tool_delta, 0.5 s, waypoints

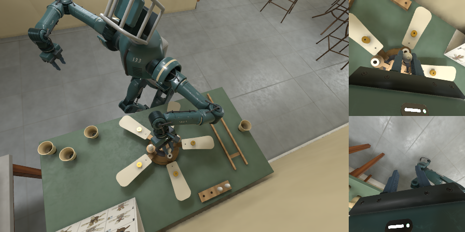R -606 829 700, 0 100 0, 26 0 96, 44. L 59 796 189, 31 87 -39, -78 0 -62, 22. Base. Camera 1024, 10 90 43, 99 -11 0

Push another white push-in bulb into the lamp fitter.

L496500540501500499478 B500500500
